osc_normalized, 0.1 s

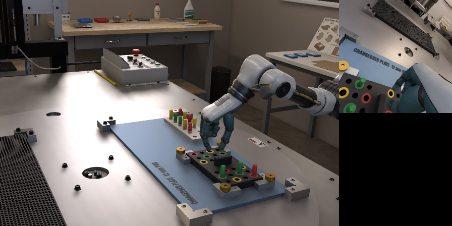R 637 -361 86, 0 0 -100, 86 -51 0, 9, tips 15 30 125, 15 65 126, 7 43 74, -10 40 66, -22 39 60. Base. Camera 1425 316 533, -64 -70 -33, -75 67 4

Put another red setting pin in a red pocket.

[-0.069, -0.131, 0.001, 0.000, 0.000, 0.000, 0.80, 0.000, 0.000, 0.000, 0.000, 0.000, 0.000, 0.000, 0.000, 0.000, 0.000, 0.000, 0.000, 0.000, 0.000, 0.000, 0.000, 0.000, 0.000]
